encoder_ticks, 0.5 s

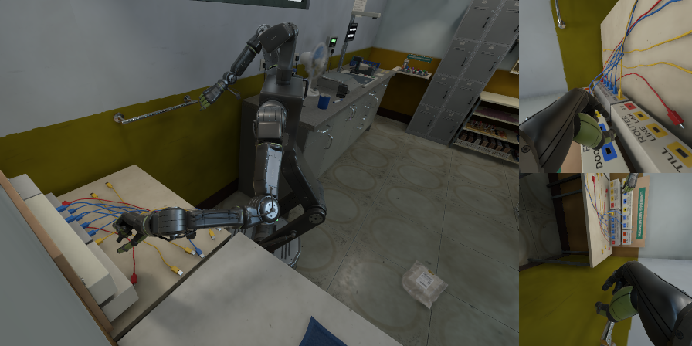R joints -25 134 3 131 -57 -9 109, 445 -217 248, 68 -7 -73, 9 100 -1, 13, tips 15 27 125, 15 67 125, 6 44 74, -10 40 66, -22 39 59. L joints -9 47 45 85 82 -66 -109, 416 634 156, 62 46 -64, -59 80 0, 13, tips 15 -27 125, 16 -66 125, 6 -43 72, -10 -40 66, -22 -40 59. Torso joints 427. Base. Camera 11 1014 763, 5 -80 -59, -99 -13 9
1758,3574,2083,3542,1403,1941,3287,13,15,27,125,15,67,125,6,44,74,-10,40,66,-22,39,59,1945,2579,2565,3015,2977,1298,811,13,15,-27,125,16,-66,125,6,-43,72,-10,-40,66,-22,-40,59,427,0,0,2048

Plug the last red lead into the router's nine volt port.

1759,3575,2082,3542,1404,1940,3287,13,15,28,124,15,67,125,6,43,74,-10,40,66,-21,39,60,1981,2507,2521,2862,3014,1339,587,13,15,-27,125,15,-67,125,6,-43,73,-10,-40,66,-21,-39,60,427,0,0,2048
